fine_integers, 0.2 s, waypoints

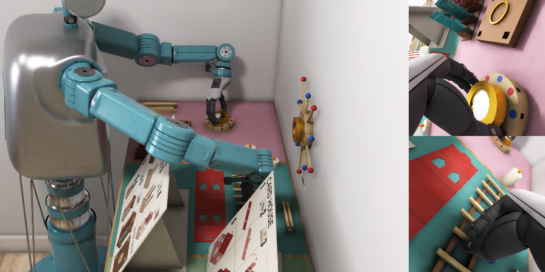R 490 -377 23, -2 -3 -100, 29 96 -4, 1, tips 15 39 124, 21 55 126, 4 55 126. L 568 101 39, 18 -18 -97, 72 69 0, 65, tips 15 -7 124, 21 -87 125, 4 -86 125. Base. Camera -51 -1600 1067, 27 81 -52, 95 -31 1
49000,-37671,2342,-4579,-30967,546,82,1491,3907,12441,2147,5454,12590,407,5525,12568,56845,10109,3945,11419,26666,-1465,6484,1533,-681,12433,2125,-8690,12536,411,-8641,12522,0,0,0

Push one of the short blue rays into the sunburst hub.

49308,-36720,4342,-4715,-30990,470,0,1698,5442,11818,2047,4354,12190,407,4825,12268,56813,10094,4015,11346,26682,-1480,4870,1633,-2881,12233,2025,-7290,12436,411,-7999,12468,-3,9,3
